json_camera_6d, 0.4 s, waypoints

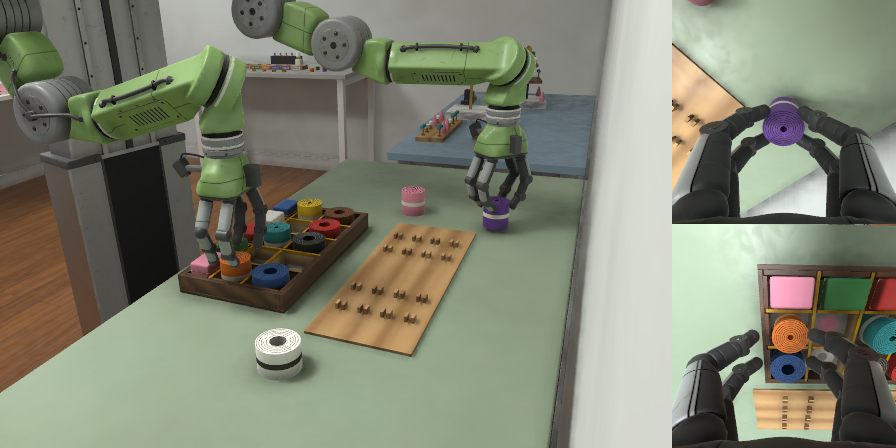R -154 36 880, 4 93 38, 37 -37 86, 53, tips 18 -35 147, 18 35 147, -18 35 147, -18 -35 147. L 306 -44 1090, 4 93 37, 93 -17 33, 29, tips 19 22 146, 18 -23 146, -18 -23 146, -18 22 146. Base. Camera 439, -3 -93 -38
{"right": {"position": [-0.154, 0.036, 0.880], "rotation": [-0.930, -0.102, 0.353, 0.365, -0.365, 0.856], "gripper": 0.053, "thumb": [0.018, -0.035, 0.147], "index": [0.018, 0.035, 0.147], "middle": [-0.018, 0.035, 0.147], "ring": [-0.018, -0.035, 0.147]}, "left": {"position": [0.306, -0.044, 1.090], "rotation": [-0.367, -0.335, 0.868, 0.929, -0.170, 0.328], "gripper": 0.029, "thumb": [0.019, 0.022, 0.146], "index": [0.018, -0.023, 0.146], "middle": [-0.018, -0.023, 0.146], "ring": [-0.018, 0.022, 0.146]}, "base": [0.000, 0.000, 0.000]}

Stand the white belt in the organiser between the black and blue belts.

{"right": {"position": [-0.125, 0.060, 0.813], "rotation": [-0.994, -0.007, 0.112, 0.106, -0.384, 0.917], "gripper": 0.055, "thumb": [0.018, -0.035, 0.147], "index": [0.018, 0.035, 0.147], "middle": [-0.018, 0.036, 0.147], "ring": [-0.018, -0.036, 0.147]}, "left": {"position": [0.262, -0.084, 1.070], "rotation": [-0.447, -0.318, 0.836, 0.894, -0.199, 0.402], "gripper": 0.014, "thumb": [0.018, 0.009, 0.142], "index": [0.018, -0.004, 0.140], "middle": [-0.018, -0.004, 0.140], "ring": [-0.018, 0.002, 0.139]}, "base": [0.000, 0.000, 0.000]}
